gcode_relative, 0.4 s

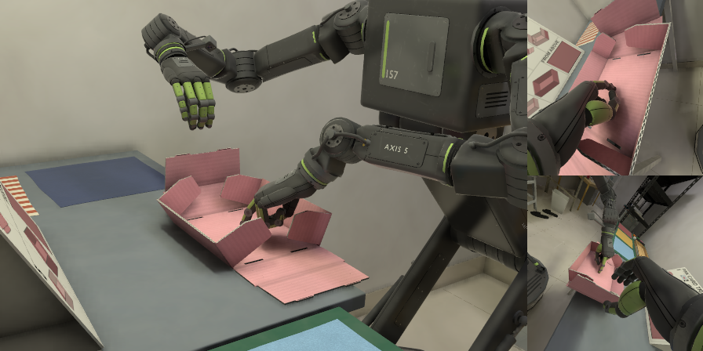R 448 -217 170, 1 27 -96, 3 96 27, 47, tips 15 15 124, 21 78 125, 4 78 126, -13 79 122, -27 81 110. L 420 25 8, 2 -3 -100, -71 71 -3, 0, tips 33 -78 94, 29 -110 121, 5 -40 64, -10 -37 58, -22 -38 55. Base. Camera 981 828 438, -53 -79 -31, -84 54 3

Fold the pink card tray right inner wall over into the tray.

T1 G91 G1 X-0.3 Y-4.9 Z-8.6 A3.8 B-0.2 C0.0 S47.2
T2 G91 G1 X1.6 Y-2.0 Z18.1
T2 M100 (index) -0.5 1.1 -0.3
